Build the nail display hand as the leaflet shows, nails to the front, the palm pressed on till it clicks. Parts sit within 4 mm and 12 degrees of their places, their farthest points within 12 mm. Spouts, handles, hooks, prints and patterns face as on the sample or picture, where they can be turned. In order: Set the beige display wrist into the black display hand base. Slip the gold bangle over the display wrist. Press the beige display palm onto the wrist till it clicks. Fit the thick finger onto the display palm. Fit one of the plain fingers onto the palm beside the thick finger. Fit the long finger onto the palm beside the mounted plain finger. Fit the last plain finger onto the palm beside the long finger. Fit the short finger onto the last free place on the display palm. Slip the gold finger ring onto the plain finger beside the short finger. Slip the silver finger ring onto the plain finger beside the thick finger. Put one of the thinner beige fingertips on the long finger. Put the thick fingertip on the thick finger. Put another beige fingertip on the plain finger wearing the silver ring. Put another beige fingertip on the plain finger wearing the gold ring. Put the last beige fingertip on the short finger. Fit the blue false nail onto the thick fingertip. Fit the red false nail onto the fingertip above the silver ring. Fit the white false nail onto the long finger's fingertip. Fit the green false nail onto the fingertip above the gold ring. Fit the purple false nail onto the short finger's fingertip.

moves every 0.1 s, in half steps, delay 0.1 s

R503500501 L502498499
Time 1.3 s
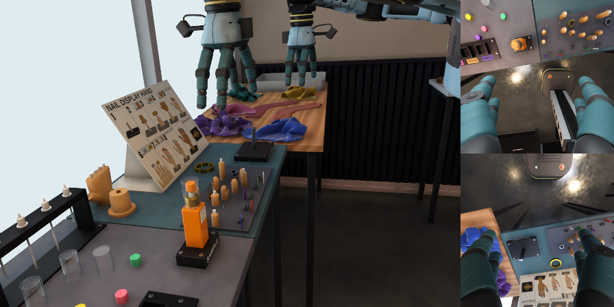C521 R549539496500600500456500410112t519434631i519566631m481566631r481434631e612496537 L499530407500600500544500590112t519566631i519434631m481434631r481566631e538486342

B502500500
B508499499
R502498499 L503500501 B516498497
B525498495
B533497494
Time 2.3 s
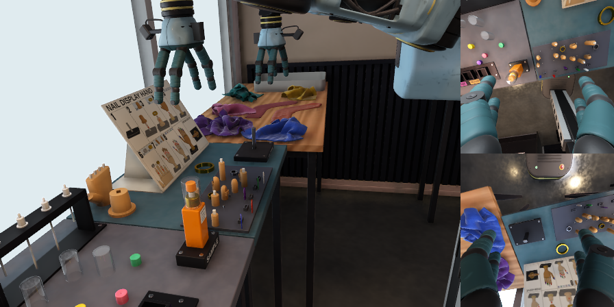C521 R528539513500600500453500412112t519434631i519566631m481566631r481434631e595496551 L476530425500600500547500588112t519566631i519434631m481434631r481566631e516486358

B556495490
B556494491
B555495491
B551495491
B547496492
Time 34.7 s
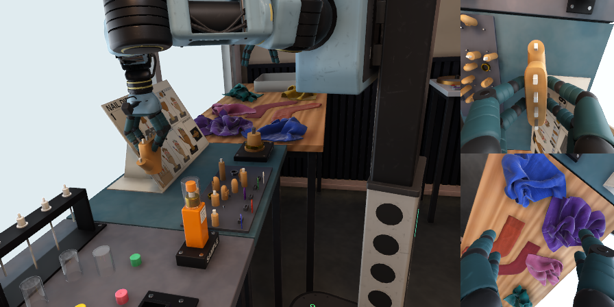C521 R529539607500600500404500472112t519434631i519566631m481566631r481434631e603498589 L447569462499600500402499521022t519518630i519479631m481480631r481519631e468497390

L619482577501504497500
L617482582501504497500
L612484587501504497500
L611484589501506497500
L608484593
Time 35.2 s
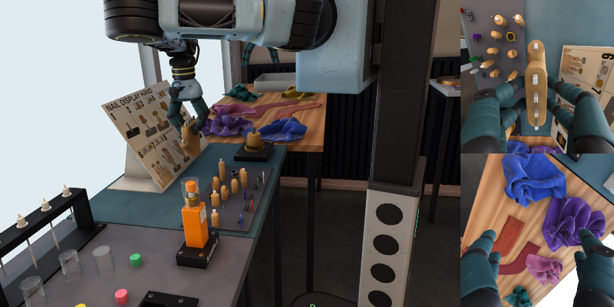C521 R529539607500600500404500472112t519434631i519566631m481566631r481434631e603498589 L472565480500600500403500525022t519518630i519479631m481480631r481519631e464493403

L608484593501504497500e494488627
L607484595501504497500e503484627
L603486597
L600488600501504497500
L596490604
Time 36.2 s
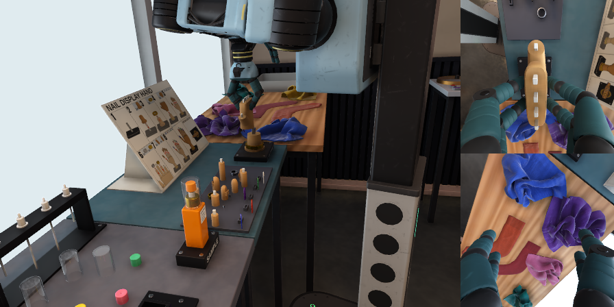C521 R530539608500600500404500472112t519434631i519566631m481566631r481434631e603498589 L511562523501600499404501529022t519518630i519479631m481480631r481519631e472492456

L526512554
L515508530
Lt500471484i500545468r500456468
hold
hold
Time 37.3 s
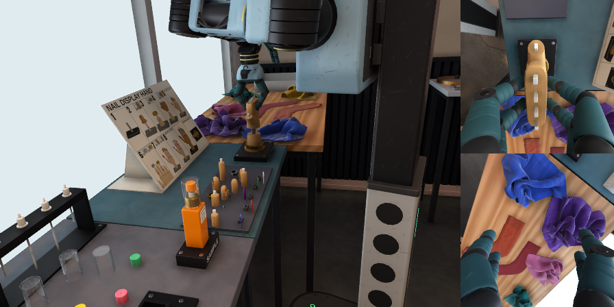C521 R530539608500600500404500472112t519434631i519566631m481566631r481434631e603498589 L515565533501600500404501529022t519518630i519479631m481480631r481519630e479495466

L501510497
L501508497
hold
hold
hold
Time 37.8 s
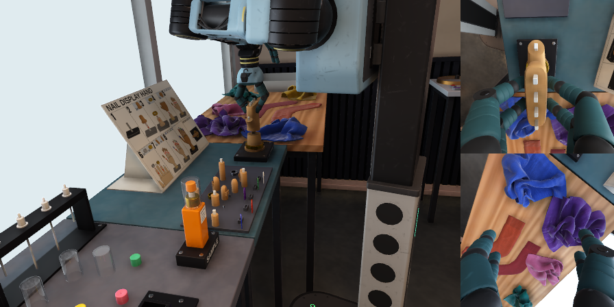C521 R530539608500600500404500472112t519434631i519566631m481566631r481434631e603498589 L515568533501600500404501529022t519518630i519479631m481480631r481519630e479496466

L500508496
L500518496
L501524497
L501522497
L501520497
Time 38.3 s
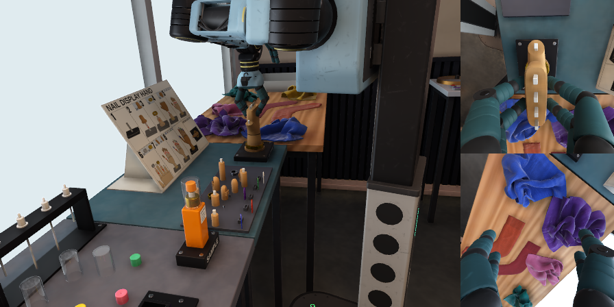C521 R530539608500600500404500472112t519434631i519566631m481566631r481434631e603498589 L515571532501600500404501529022t519518630i519479631m481480631r481519630e479498467

L501522497
L501522497
Lt500469483i500544470m500545468
hold
hold
hold
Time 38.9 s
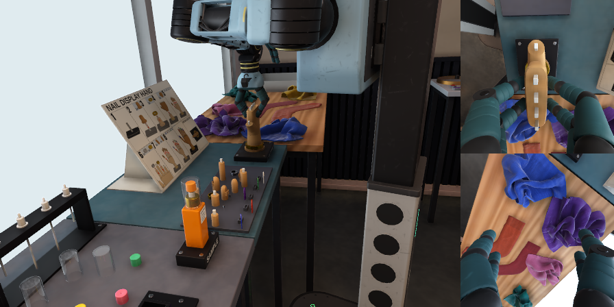C521 R530539607500600500404500472112t519434631i519566631m481566631r481434631e602498589 L515571532501600501404501529022t519518630i519480630m481480631r481519630e479498467

L501514497
L501506497
L501498497500500500500
L501494497
L501492497
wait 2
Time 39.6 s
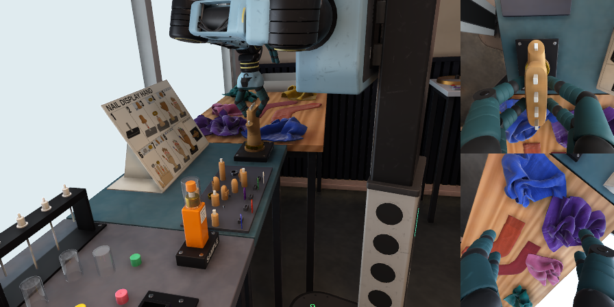C521 R529539608500600500404500472112t519434631i519566631m481566631r481434631e603498589 L515571532501600500404501529022t519518630i519479630m481480631r481519630e479498466

Lt500476488i500536480m500537479r500464479
Lt500491497i500514495m500514495r500486495
Lt500501500i500499500m500499500r500501500
Lt500503500i500497500m500497500r500503500
Lt500505500i500496500m500496500r500505500
Lt500506500i500495500m500495500r500506500
Li500497500m500497500
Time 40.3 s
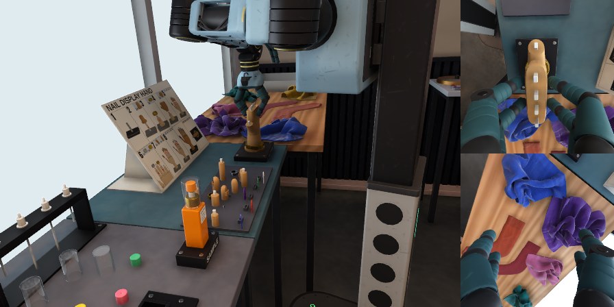C521 R530539608500600500404500472112t519434631i519566631m481566631r481434631e603498589 L515570533501600501404501529031t519522630i519475631m481476631r481523631e479498466

Lt500503501i500499500m500498500r500503500
hold
L501490497
L501476497
L501460497
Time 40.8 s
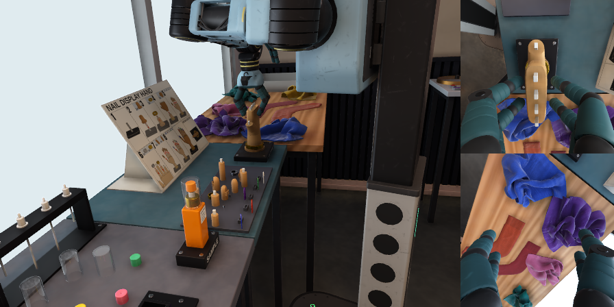C521 R529539608500600500404500472112t519434631i519566631m481566631r481434631e603498589 L515570533501600500404501529037t519526631i519473631m481474631r481527631e479497466

L501452497
L499446498
L498444496
L500450496
L500460496
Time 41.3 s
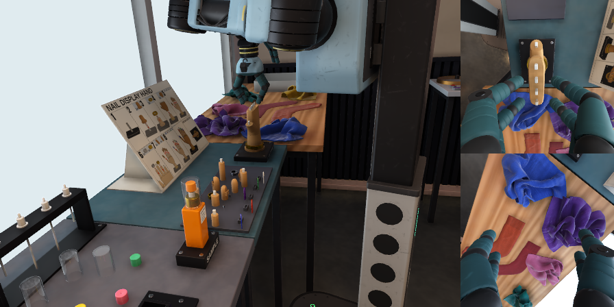C521 R530539608500600500404500472112t519434631i519566631m481566631r481434631e603498589 L515559533501600501404501529037t519526631i519473631m481473631r481527631e479493465

L501476497
hold
hold
hold
B499499500
B494495500
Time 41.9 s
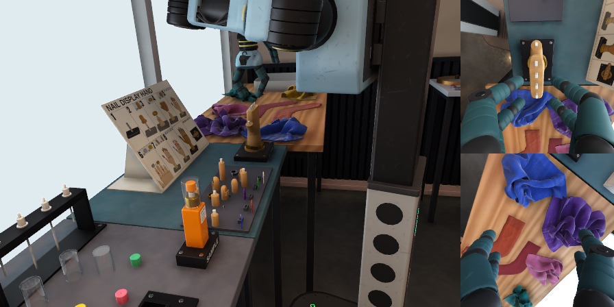C521 R530539608500600500404500472112t519434631i519566631m481566631r481434631e603498589 L515555533501600500404501529037t519526631i519473631m481473631r481527631e479490465

B483487500
B471478500
B461470500
B455464501
B451461501
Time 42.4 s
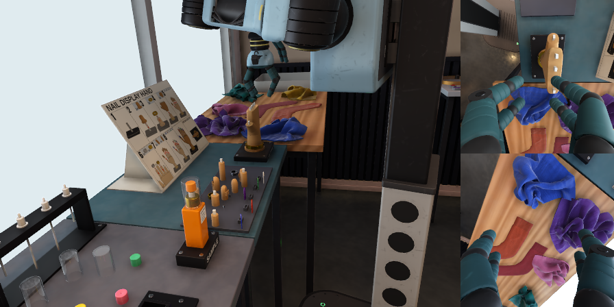C521 R542539609500600500404500472112t519434631i519566631m481566631r481434631e616498590 L527555534502600501404501529037t519526631i519473631m481473631r481527631e492490466

B452462501
B456466500
B464472500
B474480500
L496500495 B486489500
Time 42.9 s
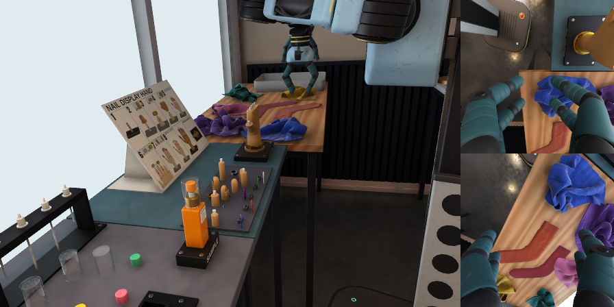C521 R572539613500600500404499472112t519434631i519566631m481566631r481434631e644498594 L558555538501600500404501529037t519526631i519473631m481473631r481527631e521491469

hold
hold
hold
hold
hold
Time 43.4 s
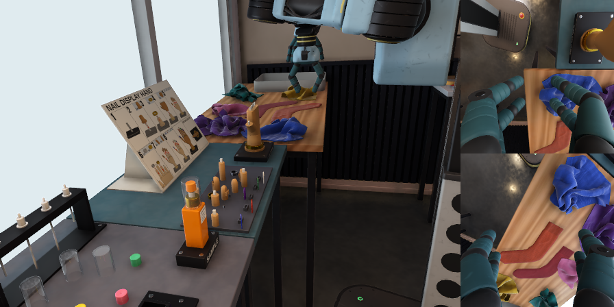C521 R575539613500600500404500472112t519434631i519566631m481566631r481434631e649498594 L561555538502600500404501529037t519526631i519473631m481473631r481527631e525491470

hold
hold
hold
hold
E510500
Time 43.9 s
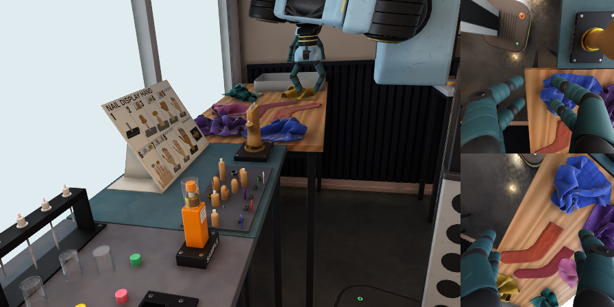C521 R576539613500600500404500472112t519434631i519566631m481566631r481434631e649498594 L562555538501600500404501529037t519526631i519473631m481473631r481527631e526490470

E535501
E563502
L503498497 E581503
E576503
E552502
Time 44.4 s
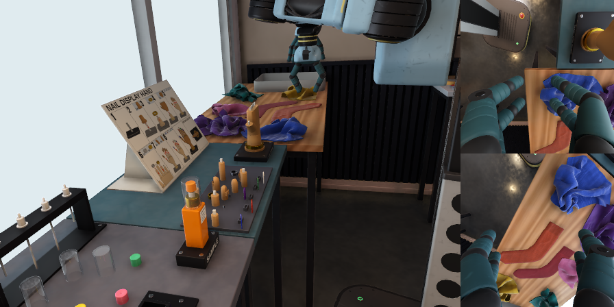C521 R576539613500600500404500472112t519434631i519566631m481566631r481434631e649498594 L562555538501600500404501529037t519526631i519473631m481473631r481527631e526490470

hold
hold
hold
hold
hold
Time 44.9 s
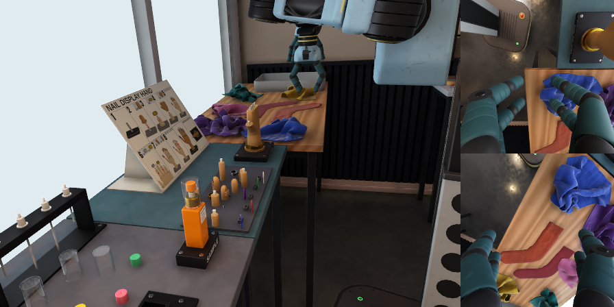C521 R576539613500600500404500472112t519434631i519566631m481566631r481434631e649498594 L562555538501600500404501529037t519526631i519473631m481473631r481527631e526490470

hold
L492502486500508500500t500499500i500501500m500501500r500499500
L483504473500518500500t500491498i500513497m500514497r500487497
L466510451500534500500t500497500i500504500m500503500r500496500
L450514432500548500500t500488497i500516495m500517495r500483495
L435518412500562500500t500502501i500497501m500496501r500503501
L429520400500572500500
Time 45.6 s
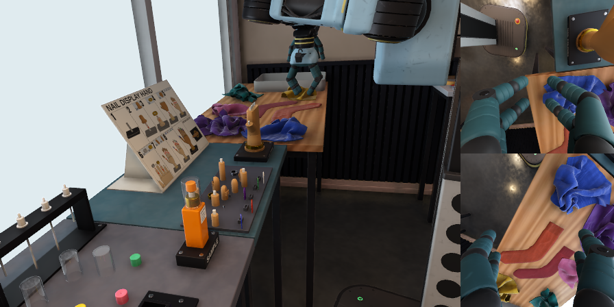C521 R576539613500600500404500472112t519434631i519566631m481566631r481434631e649498594 L557556532501600500411501545023t519520630i519481630m481481630r481519630e521491464

L425522396500578502500m500492502
L423522394498578502500
L423522394498578502500i500498501
L423522394498578500500
L423522394498578500500
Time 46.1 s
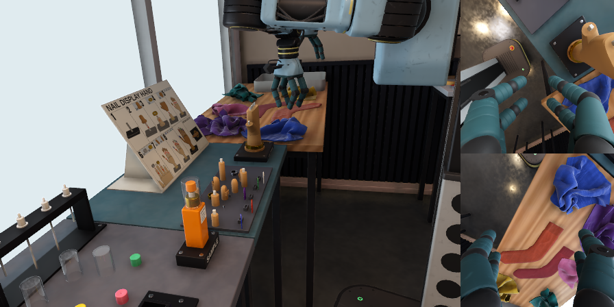C521 R576539613500600500404500472112t519434631i519566631m481566631r481434631e649498594 L541561510501600500448500585029t519523631i519477631m481477631r481523631e510493441

L423522392500578502500
L423522392500578502500e506508382
L423524392500578502500e514506382
L423522394498578500500
L423522396498578502500
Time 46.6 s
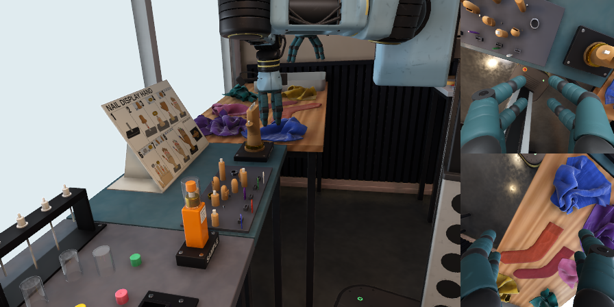C521 R576539613500600500404500472112t519434631i519566631m481566631r481434631e649499594 L524566488500600501504499600030t519523631i519477631m481477631r481523631e509496414

L423524394498578502500
L423524394500580502500
R502498498 L423522394500580500500
L423522394500578502500
L423522394498578502500
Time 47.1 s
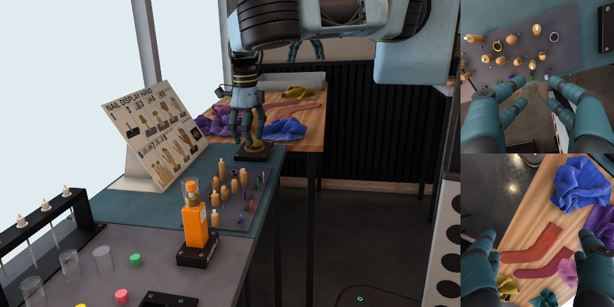C521 R576539613500600500404500472112t519434631i519566631m481566631r481434631e649498594 L507571465500600501559499581030t519523631i519477631m481477631r481523631e518499391

L425522396498578502500
L431520404498572502500
L437518416500564500500
L452514435500550500500
L467508455500536500500
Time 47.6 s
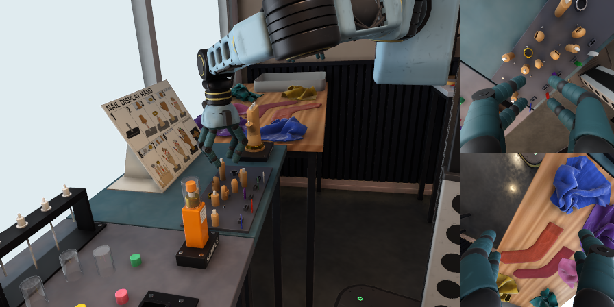C521 R576539613500600500404500472112t519434631i519566631m481566631r481434631e649498594 L491576444500600501592500538030t519523631i519477631m481477631r481523631e527502379

L483504477498520502500
hold
hold
hold
hold
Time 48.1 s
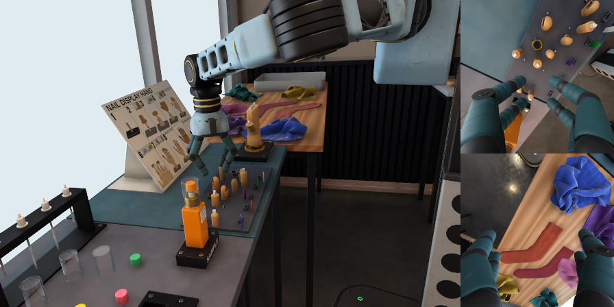C521 R576539613500600500404500472112t519434631i519566631m481566631r481434631e649498594 L486577438500600500597500523030t519523631i519477631m481477631r481523631e528502377

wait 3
L504498500
hold
L502500500
L502500500
hold
L502502500498492500500
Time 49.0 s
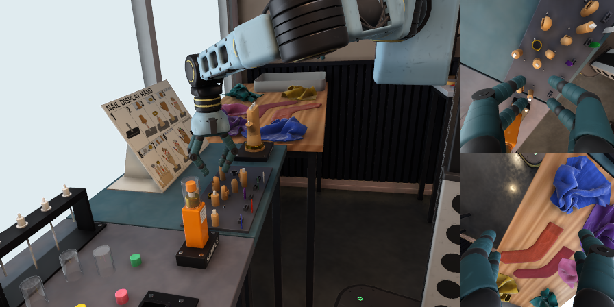C521 R576539613500600500404500472112t519434631i519566631m481566631r481434631e649498594 L486577438500600500597500523030t519523631i519477631m481477631r481523631e528502377

L502506502494478498500
L504512506490458494500
L506520510484442492500
L506524512482430489500e459496545
L504526512480426487500e460498551
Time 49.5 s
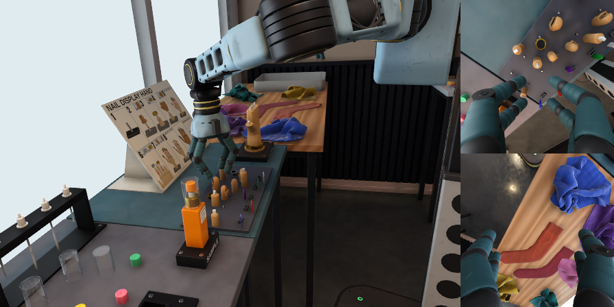C521 R576539613500600500404500472112t519434631i519566631m481566631r481434631e649498594 L487580439504600493588499547030t519523631i519477631m481477631r481523631e525502380

L504526510482424485500e463498549
L504526510484424485500
L506528510485424482500
L506532508489424480500
L504532506491434482500
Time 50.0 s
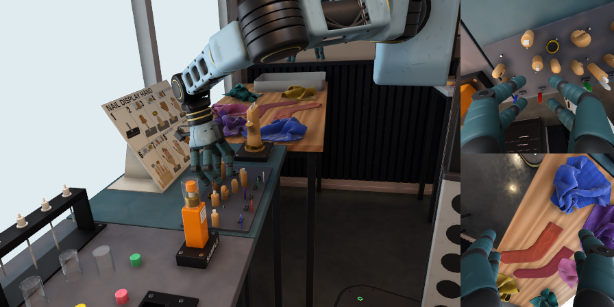C521 R576539613500600500404500472112t519434631i519566631m481566631r481434631e649498594 L488586442523597488549500587030t519523631i519477631m481477631r481523631e518503390

L502532504496450486500
L502532502498470492500
L502536502
L502536500500494500500
L502536500
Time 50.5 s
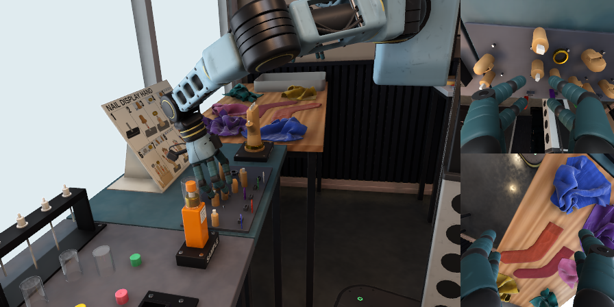C521 R576539613500600500404500472112t519434631i519566631m481566631r481434631e649498594 L489594443534594493521500598030t519523631i519477631m481477631r481523631e515506395

L502528498t500494500i500505500m500510500r500490500
hold
Lt500494500i500505500m500505500r500496500
Lt500494500i500505500m500504500r500496500
Li500505500
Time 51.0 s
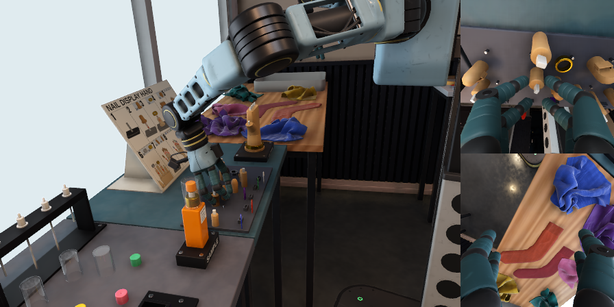C521 R576539613500600500404500472112t519434631i519566631m481566631r481434631e649498594 L489598443534594493520500598019t519517631i519481631m481485631r481515631e515508397

Lt500494498i500509497m500508497r500492497
Lt500483492i500527487m500524488r500476488
Lt500475486i500538477m500533478r500467478
Lt500480489i500532482m500523486r500477486
Lt499483491i500529484m500518489r500482489
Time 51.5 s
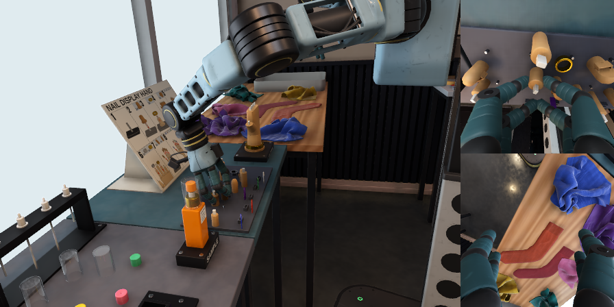C521 R576539613500600500404500472112t519434631i519566631m481566631r481434631e649498594 L489598443533594493520500598014t519513630i519483631m481495627r481505627e515508397

Lt499485493i500528486m500516491r500484491
Lt500484493i500529485m500517490r500483490
Lt500481491i500532482m500521487r500480487
Lr500479487
L502492500
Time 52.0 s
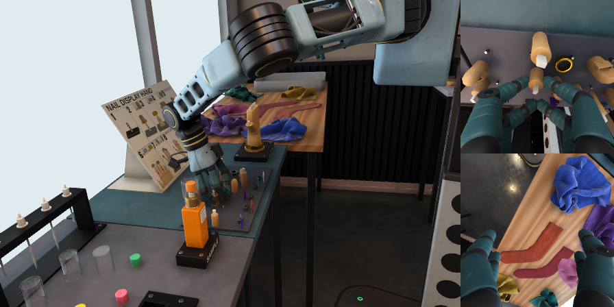C521 R576539613500600500404500472112t519434631i519566631m481566631r481434631e649498594 L489598443533594493520500598014t519513630i519483631m481495627r481505627e515508397

L502480500
L502464502500502500500
L504450504500504500500
L508440516502512502500
L513434536504522506500
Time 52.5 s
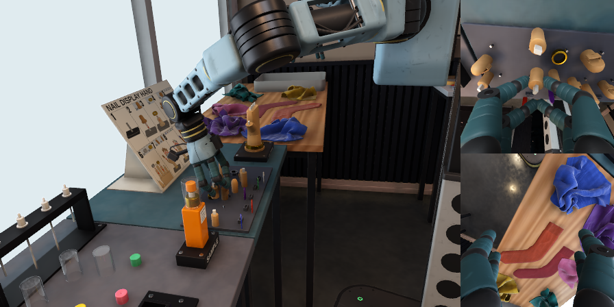C521 R576539613500600500404500472112t519434631i519566631m481566631r481434631e649498594 L489592443533594493522500598014t518513630i519483631m481495627r481505627e515507395

L520432559506536508500e490470514
L529432581508550510500
L533434597512558512500
L537440605514562512500
L539448609516564510500
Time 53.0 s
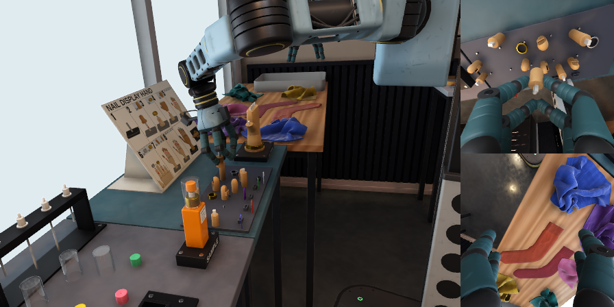C521 R576539613500600500404500472112t519434631i519566631m481566631r481434631e649498594 L494578459523597490551497586014t518513630i519483631m481495627r481505627e514501398

L539454611516564508500
L540460613518562507500
L542464615518560505500
L544470615518558503500e487488582
L544476617518556501500e491488586
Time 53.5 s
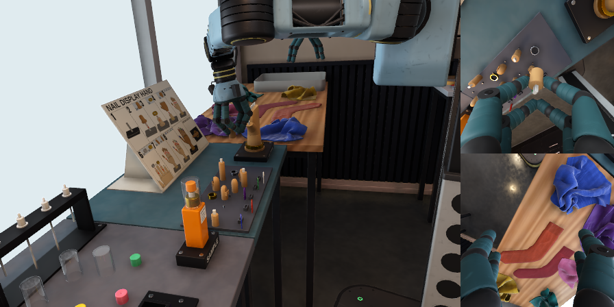C521 R576539613500600500404500472112t519434631i519566631m481566631r481434631e649498594 L502569484513599493585492552014t518513630i519483631m481495627r481505627e510498412

L541484613516548500500
L541492605514540500500
L537500587510528500500
L528504563508518500500
L517506537i499532481m500520487r500480487
